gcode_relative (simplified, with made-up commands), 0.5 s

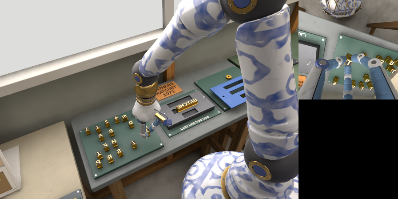R 421 9 60, 4 4 -100, 59 80 6, 14, tips 0 -13 145, 15 8 146, -14 7 146. Base. Camera 89 346 665, 49 -53 -69, -78 -63 -6

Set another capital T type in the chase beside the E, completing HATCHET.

G91 G1 X-3.0 Y-54.6 Z6.7 A1.6 B-2.1 C-56.1 S0.2
M100 (index) 0.0 1.1 0.2
M100 (middle) -0.5 1.2 1.0
